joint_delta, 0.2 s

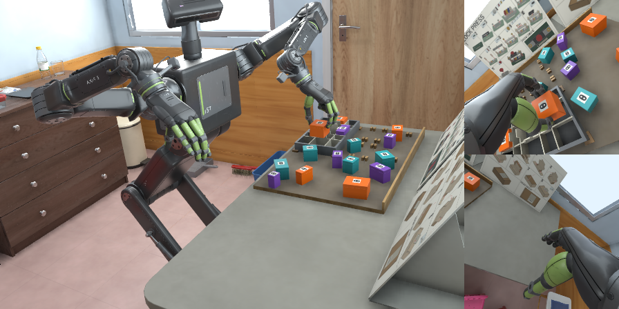R joints 34 106 -8 110 102 -74 18, 377 -442 251, 0 0 -100, 100 0 0, 96, tips 15 -12 123, 21 106 124, 4 106 125, -13 107 122, -28 104 102. L joints 127 42 -119 133 70 -73 101, 410 140 111, 0 0 -100, -99 -11 0, 45, tips 15 -17 124, 24 -77 126, 7 -77 125, -10 -42 57, -22 -42 51. Torso joints 339. Camera 1075 -1122 658, -58 70 -41, 79 60 -10

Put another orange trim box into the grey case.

L486501492511465500521485t501492498i500505500m500503499r500500500l501501501
